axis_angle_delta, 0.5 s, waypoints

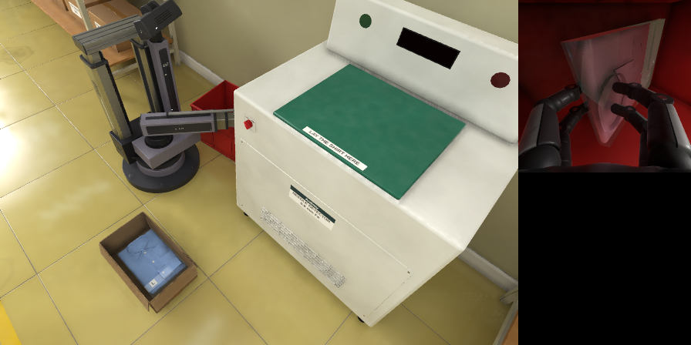R 279 488 156, -46 12 -88, -89 -8 45, 35, tips 19 -32 147, 18 18 140, -18 16 140, -18 -29 148. Camera 1370 -555 1611, -43 46 -78, 70 71 4

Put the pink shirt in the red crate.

position: -0.9 -0.2 -0.2; rotation: 0.04 -1.00 0.03 0.9; gripper: 10.6; thumb: -0.2 -3.6 -0.4; index: 0.0 4.1 0.7; middle: 0.0 4.0 0.6; ring: 0.0 -3.6 -0.4
